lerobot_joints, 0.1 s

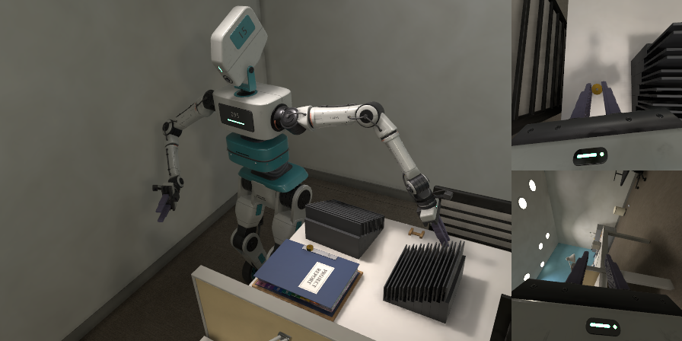R joints 33 56 -83 96 74 38 67, 523 -155 849, 80 60 0, 4 -5 -100, 40. L joints 43 111 -122 68 -55 18 54, -45 849 802, -13 42 -90, 95 30 0, 24. Torso joints 369. Base. Camera 1268 1259 1891, -60 -63 -50, -68 73 -11
{"right_j1.pos": 33.0, "right_j2.pos": 55.6, "right_j3.pos": -83.5, "right_j4.pos": 95.5, "right_j5.pos": 73.8, "right_j6.pos": 37.7, "right_j7.pos": 66.6, "right_grip.pos": 31, "left_j1.pos": 43.4, "left_j2.pos": 111.1, "left_j3.pos": -121.7, "left_j4.pos": 68.3, "left_j5.pos": -55.3, "left_j6.pos": 17.9, "left_j7.pos": 53.5, "left_grip.pos": 19, "t1.pos": 368.6, "forward.pos": 0.0, "left.pos": 0.0, "turn_left.pos": 0.0}

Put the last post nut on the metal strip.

{"right_j1.pos": 33.0, "right_j2.pos": 55.6, "right_j3.pos": -83.5, "right_j4.pos": 95.5, "right_j5.pos": 73.8, "right_j6.pos": 37.7, "right_j7.pos": 66.7, "right_grip.pos": 31, "left_j1.pos": 42.8, "left_j2.pos": 112.4, "left_j3.pos": -117.5, "left_j4.pos": 68.1, "left_j5.pos": -55.7, "left_j6.pos": 24.5, "left_j7.pos": 51.0, "left_grip.pos": 1, "t1.pos": 368.8, "forward.pos": -0.2, "left.pos": 0.0, "turn_left.pos": 0.0}
